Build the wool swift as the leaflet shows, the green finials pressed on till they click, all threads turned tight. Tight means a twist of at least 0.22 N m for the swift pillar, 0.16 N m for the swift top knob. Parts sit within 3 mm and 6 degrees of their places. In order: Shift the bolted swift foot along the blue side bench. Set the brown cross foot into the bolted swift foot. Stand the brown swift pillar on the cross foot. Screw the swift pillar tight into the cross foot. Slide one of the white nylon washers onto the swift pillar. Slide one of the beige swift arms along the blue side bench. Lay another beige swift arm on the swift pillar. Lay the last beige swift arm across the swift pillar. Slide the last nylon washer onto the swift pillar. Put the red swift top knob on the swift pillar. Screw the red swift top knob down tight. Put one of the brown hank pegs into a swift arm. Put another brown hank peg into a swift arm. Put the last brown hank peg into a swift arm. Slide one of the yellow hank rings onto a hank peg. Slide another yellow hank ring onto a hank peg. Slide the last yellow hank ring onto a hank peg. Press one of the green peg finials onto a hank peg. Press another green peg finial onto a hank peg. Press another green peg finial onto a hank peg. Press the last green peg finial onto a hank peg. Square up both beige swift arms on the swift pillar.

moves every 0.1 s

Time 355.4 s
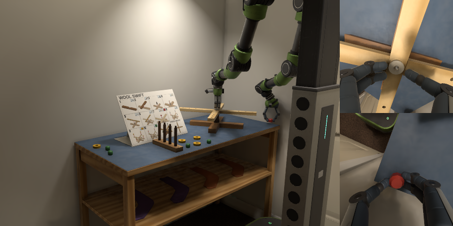C512 R676627784500600500406500534023t500478645i512519647m488519646e680534715 L580604772500600502511498599036t500527629i512473631m488473631e592523672

L500474498
L500482498m500498499
hold
L500496498
hold
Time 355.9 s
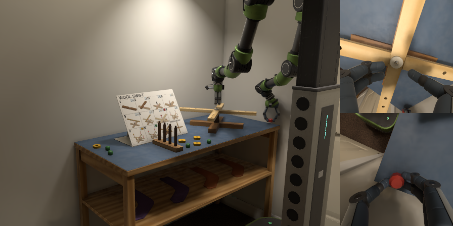C512 R676627784500600500406500534023t500478645i512519647m488519646e680534715 L580598772500600502511498599043t500531629i512470631m488470630e592524670

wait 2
Lt500502502i500498501m500498502
Lt500512510i500489509m500489510
Lt500528516i500473516m500473516
Lt500537514i500467514m500467514
Lt500531507i500472507m500472507
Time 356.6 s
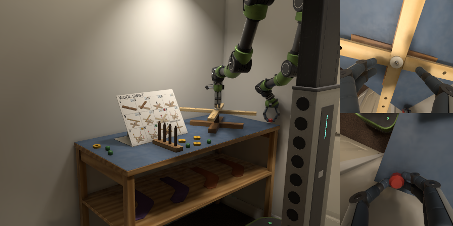C512 R676627784500600500406500534023t500478645i512519647m488519646e680534715 L580598772500600502511498599094t500557645i512445646m488445646e592524670

Lt500517501
Lt500507499i500490499m500490499
Lt500503499m500495499
hold
R491496499500503501500 L494497491t500492500i500509500m500509500
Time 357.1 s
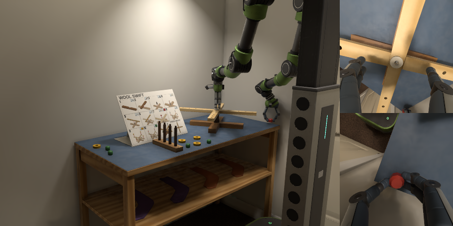C512 R676627784500600500406500534023t500478645i512519647m488519646e680534715 L580598772500600502511498599126t500575646i512427646m488427647e592524670

R475491500501507502500 L484494477500501500500t500488500i500512500m500512500
R456485501502513503500 L473492461499502499500t500489500i500512500m500511500
R441481501502517504500 L464490449t500490499i500511499m500510499
R433478501502519504500 L460491440499503499500t500489500i500511500m500511500
R429477501502520505500 L459491436499503499500t500489500i500512500m500511500
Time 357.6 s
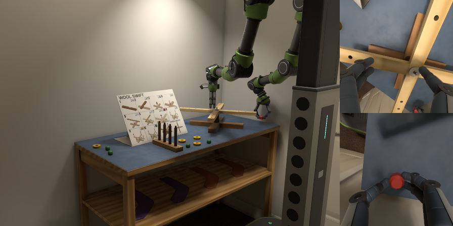C512 R660622785497600503413496548023t500478645i512519647m488519646e676533718 L570596759501600501513499599097t500558646i512445646m488444647e591529658

R429476501502521505500 L460492434499504500500t500488500i500512500m500512500
R429475501502521506500 L461492434499504500500t500489500i500512500m500512500
R429474500503521506500 L462493433499504500500t500489500i500512500m500512500
R429474498503521506500 L463494433499503500500t500489500i500512500m500512500
R429472497503522506500 L463494432499503500500t500488500i500511500m500512500
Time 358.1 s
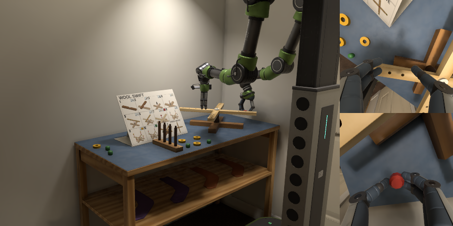C512 R633613787492599509430488570023t500478645i512519647m488519646e668530723 L554593734501600500518499598062t500541646i512462647m488461647e592534640

R430471495503522507500 L464494432499503500500t500490500i500505500m500505500
R431469493503522507500 L464494432499504500500t500495500i500505500m500505500
R432468491502522506500 L464494432499504500500i500502500
R433467486501523504500 L464494431t500495499i500506499m500506499
R434467481499523503500 L465495431499503500500t500497500i500501500m500501500
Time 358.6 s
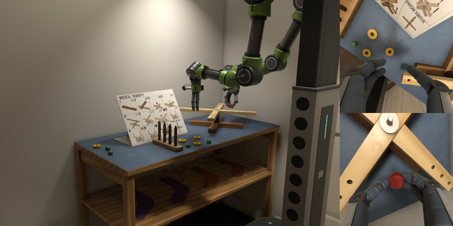C512 R603600784488598516458480589023t500478645i512519647m488519646e659526726 L538590705502600500523500597043t500531645i512471646m488471646e596536629

R440473474495522500500 L465495431499503500500t500499500
R449481470490519496500 L465495432499504501500m500499500
R462491472487514493500 L465496432
R475499478486508492500 L466496431500503501500
R487503486489503493500 L466498431500503501500
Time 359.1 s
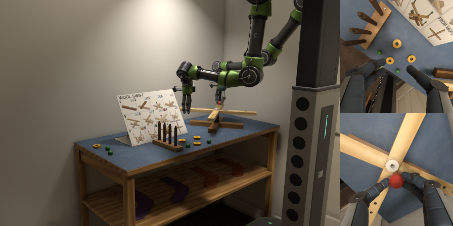C512 R585595774497600505477495597023t500478645i512519647m488519646e646519731 L524589679501600500527500596043t500531646i512470647m488470646e597536626

R495502493493501496500 L466499431500504501500
L467504432499504501500
L468509434499504501500
L472516442499504500500
R501499499 L479523455500504500500
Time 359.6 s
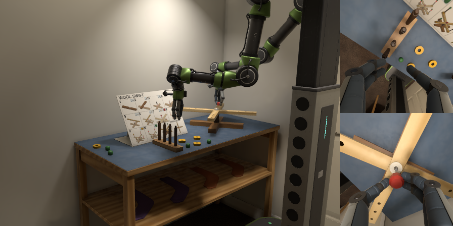C512 R584596773500600500477500597023t500478645i512519647m488519646e642515734 L511592654500600500532500595043t500531646i512470647m488470646e591536626

L486522471
L494515484
hold
hold
hold
